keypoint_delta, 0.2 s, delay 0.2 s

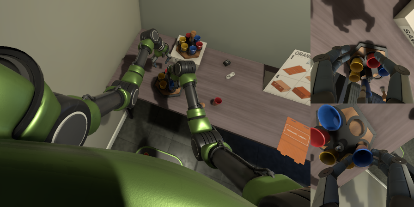R 104 785 465, 2 100 -3, 53 -3 -84, 37, tips 0 -27 145, 12 27 147, -12 25 146. L 35 785 620, -2 100 0, 97 2 25, 56, tips 0 37 146, 12 -36 147, -12 -36 146. Base. Camera 1717, 0 92 39, 100 0 0

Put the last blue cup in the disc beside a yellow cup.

R506511502500498486485500511t500510498i500490498m500493499 L500500500504500501495500498t500501500i500500500m500500500 B500500500
